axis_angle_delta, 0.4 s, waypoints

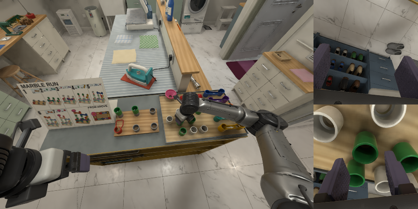R 427 -244 92, 0 0 -100, 31 -95 0, 52. L 300 205 339, 0 0 -100, 0 -100 0, 94. Base. Head -18 57. Camera 226 -21 656, 51 -17 -84, -31 -95 0

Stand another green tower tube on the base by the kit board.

right position: 0.4 0.1 -5.1; rotation: -0.12 0.92 0.36 0.1; gripper: 3.2
left position: 0.0 0.0 0.0
base: 0.0 0.0 0.0
